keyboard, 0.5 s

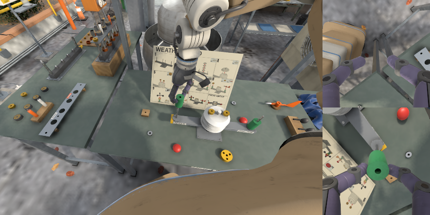R 73 383 329, 0 100 -1, -74 -1 -67, 25, tips 0 -19 145, 0 22 146. L -494 333 53, 0 100 0, -67 0 74, 33, tips 0 25 146, 0 -24 146. Base. Camera 599, 0 81 59, 100 0 0

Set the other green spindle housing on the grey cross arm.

R> a2 f12 x15
